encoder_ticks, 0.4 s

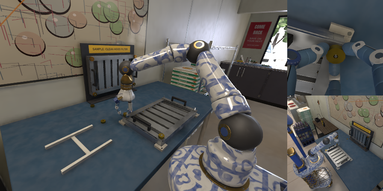R joints 38 49 65 95 -47 68 51, 545 36 920, -1 0 -100, 98 -21 -1, 21, tips 0 -18 147, 17 10 147, -16 8 146. Torso joints 502. Base. Camera 73 455 1301, 59 -70 -39, -74 -66 7
2482,2609,2789,3129,1508,2823,2630,21,0,-18,147,17,10,147,-16,8,146,502,0,0,2048

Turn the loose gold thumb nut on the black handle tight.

2421,2539,2673,3127,1609,2765,3172,7,0,-7,143,4,2,141,-4,4,141,502,0,0,2048
